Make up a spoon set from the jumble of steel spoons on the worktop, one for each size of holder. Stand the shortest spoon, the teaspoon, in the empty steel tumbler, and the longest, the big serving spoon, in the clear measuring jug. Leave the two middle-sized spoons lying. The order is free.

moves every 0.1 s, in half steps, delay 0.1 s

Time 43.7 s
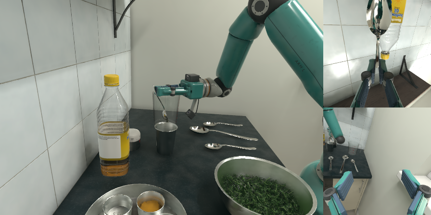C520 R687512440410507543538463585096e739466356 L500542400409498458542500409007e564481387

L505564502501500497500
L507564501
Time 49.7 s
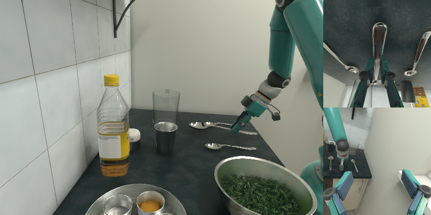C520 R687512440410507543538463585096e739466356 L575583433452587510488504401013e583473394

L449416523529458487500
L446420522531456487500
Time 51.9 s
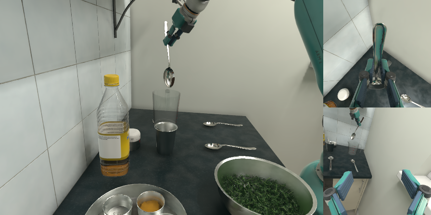C520 R687512440410507543538463585096e739466356 L507507464455571554583511555013e574470373

L484502508513488494500
hold
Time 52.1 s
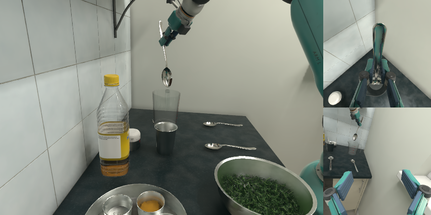C520 R687512440410507543538463585096e739466356 L502507466453567557578501563013e573471375

hold
hold
L499498498
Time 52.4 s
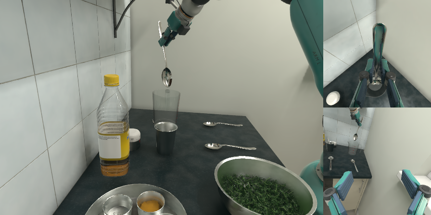C520 R687512440410507543538463585096e739466356 L502507466453567557577500564013e573471375

L500508500
L500526500499500498500
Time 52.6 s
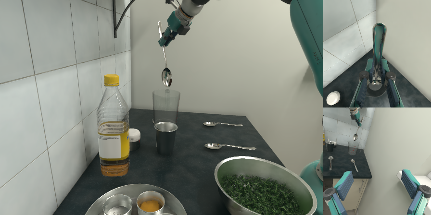C520 R687512440410507543538463585096e739466356 L502508466453567557577500563013e573471375

L498548501496500496500
L497566504492500493500
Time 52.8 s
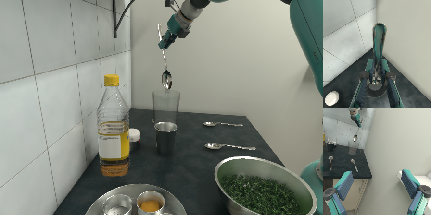C520 R687512440410507543538463585096e739466356 L502512466454568557577500564013e572471375

L496576504489500492500
L496584504487500491500
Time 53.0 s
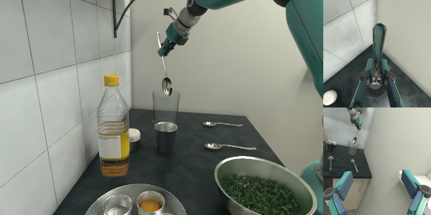C520 R687512440410507543538463585096e739466356 L502520467456571554577500564013e571472377

L496582504487500491500
L497578504488500490500
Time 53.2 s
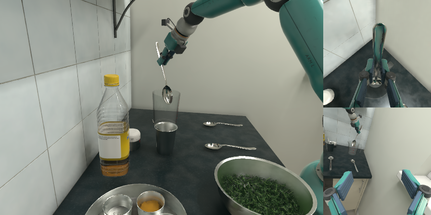C520 R687512440410507543538463585096e739466356 L501529467458576551577500563013e569474380

L496568502488500490500
L496558502489500492500
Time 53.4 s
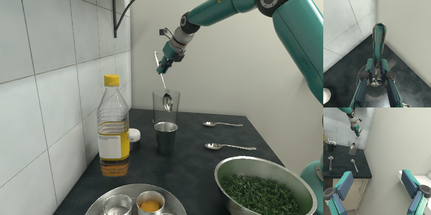C520 R687512440410507543538463585096e739466356 L501538468461579547577500563013e566477383

L499546503492500493500
L499536503493500495500
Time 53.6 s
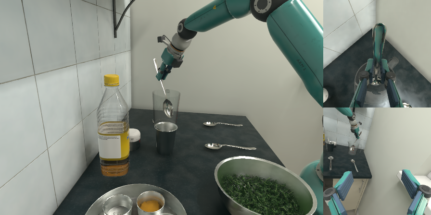C520 R687512440410507543538463585096e739466356 L500543468463581545577500563013e564479386

L498528501494500496500
L499520498496500496500
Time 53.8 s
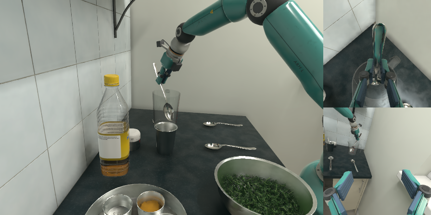C520 R687512440410507543538463585096e739466356 L500548469465584542577500563013e563481388

L499514498
L500514500496500497500
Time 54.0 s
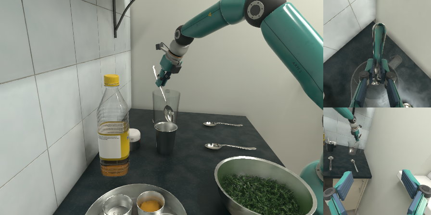C520 R687512440410507543538463585096e739466356 L500550469466585541577500563013e562483389

L500512500496500497515
hold
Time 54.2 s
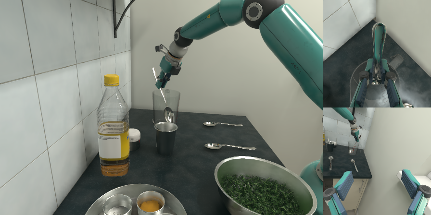C520 R687512440410507543538463585096e739466356 L500552469467585540577500563013e562483390

hold
hold
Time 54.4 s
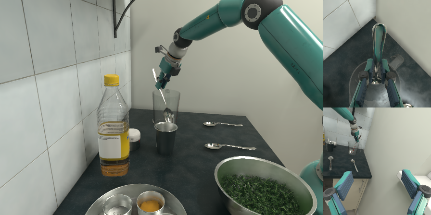C520 R687512440410507543538463585096e739466356 L500553469468586540577500563018e561484390

hold
hold
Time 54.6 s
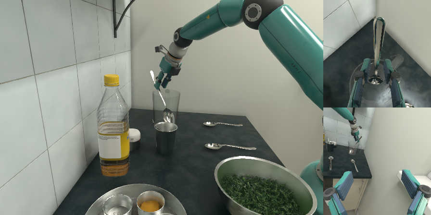C520 R687512440410507543538463585096e739466356 L500552469467586540577500563028e561484390

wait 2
L508474489
L520454477500500500513
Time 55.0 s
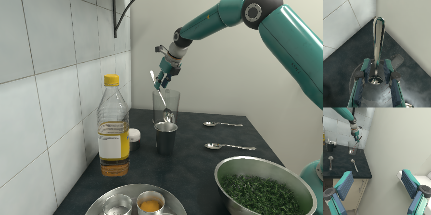C520 R687512440410507543538463585096e739466356 L500552469468586540577500563028e561484390

L537448459
L552458447500500500534
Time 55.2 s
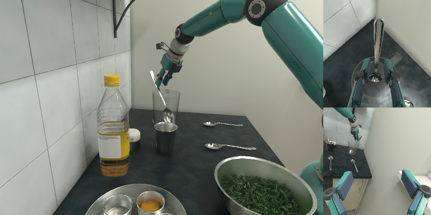C520 R687512440410507543538463585096e739466356 L502548467467586540577500563028e563481387

L553468444
L552476447500500500537
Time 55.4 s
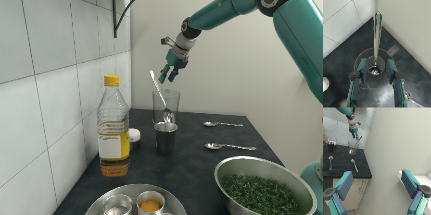C520 R687512440410507543538463585096e739466356 L508543461467586540577500564046e568475381

L550480448
L546482450499500498523
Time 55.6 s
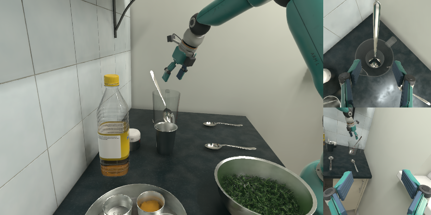C520 R687512440410507543538463585096e740466356 L513541455467585540577500563073e572471375

L541484457
L531488469
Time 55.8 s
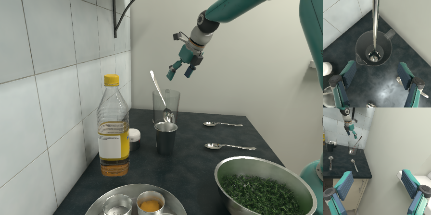C520 R687512440410507543538463585096e740466356 L518539450467585540577500564088e576468369

L516494483
hold
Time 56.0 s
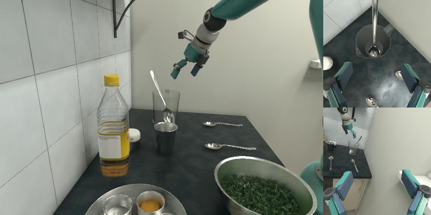C520 R687512440410507543538463585096e739466356 L522538446467586540577500563096e578466365

L500498500
hold
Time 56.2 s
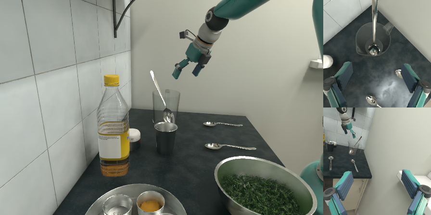C520 R687512440410507543538463585096e739466356 L523538446467586540577500563096e579466364

hold
hold
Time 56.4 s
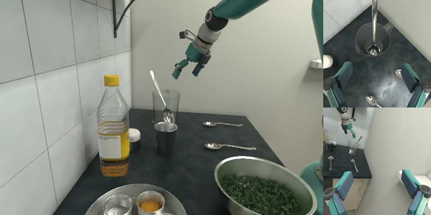C520 R687512440410507543538463585096e739466356 L523537446468586540577500563096e579466364

hold
hold
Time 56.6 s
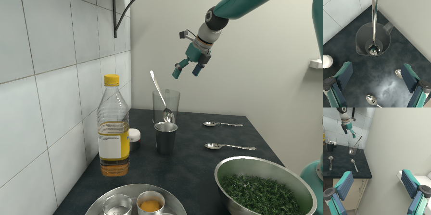C520 R687512440410507543538463585096e739466356 L523537446468586540577500563096e579466364

hold
hold
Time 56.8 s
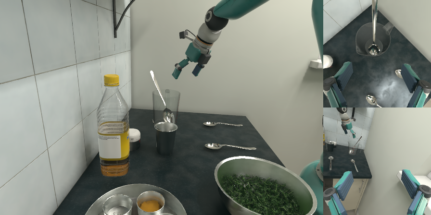C520 R687512440410507543538463585096e739466356 L523538446468586540577500563096e579466364

hold
hold
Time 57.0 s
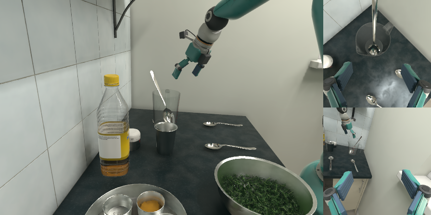C520 R687512440410507543538463585096e739466356 L523537446468586540577500563096e579466364

done
